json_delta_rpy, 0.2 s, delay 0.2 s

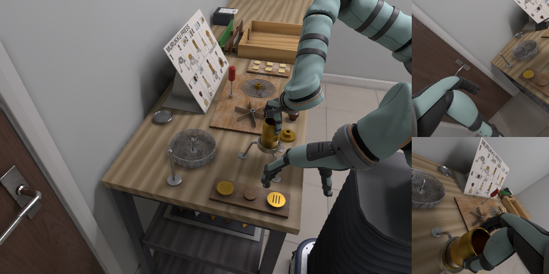R 442 -85 159, 0 0 -100, 48 -88 0, 47, tips 12 7 105, 20 67 105, 5 67 105. L 381 261 319, 0 0 -100, -100 0 0, 81, tips 13 10 103, 18 -89 104, 3 -90 105. Base. Camera 440 589 709, 22 -70 -68, -96 -28 -2

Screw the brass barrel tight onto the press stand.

{"right": {"position": {"x": -0.7, "y": 0.0, "z": 0.0}, "rotation": {"roll": 0.0, "pitch": 0.0, "yaw": -23.8}, "grip": 0.41}}
